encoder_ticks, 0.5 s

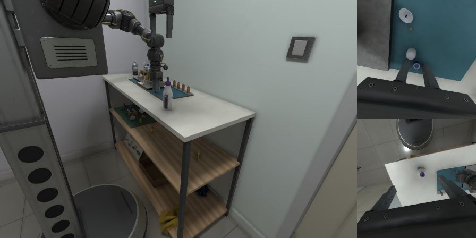R joints 153 7 -126 122 -34 41 -154, 380 -74 1161, 0 0 -100, 0 100 0, 110. L joints 94 26 -117 99 -65 0 -21, 514 209 846, 0 0 -100, -6 -100 0, 34. Torso joints 736. Camera -13 -721 1146, 55 71 -43, 80 -60 4
3794,2123,613,3438,1661,2515,295,110,3115,2342,721,3177,1310,2044,1809,34,736

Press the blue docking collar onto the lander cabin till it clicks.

3794,2123,613,3438,1661,2515,295,110,3111,2341,720,3176,1312,2040,1808,10,736
